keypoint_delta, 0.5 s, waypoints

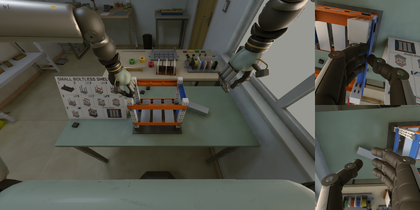R 298 298 339, 0 100 0, -100 0 -3, 17, tips 0 -18 145, 23 16 146, 0 16 147, -23 16 147. L -146 394 379, 14 99 2, -99 15 -6, 0, tips 0 7 142, 23 -5 146, 0 -6 146, -23 -7 145. Base. Head 0 52. Camera 1419, 0 79 62, 100 0 0

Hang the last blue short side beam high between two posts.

R500500501504500500495500500t500499500i500501500m500500500r500500500 L497514498501500499501500499t500471481i500519490m500520490r500517491 B500500500
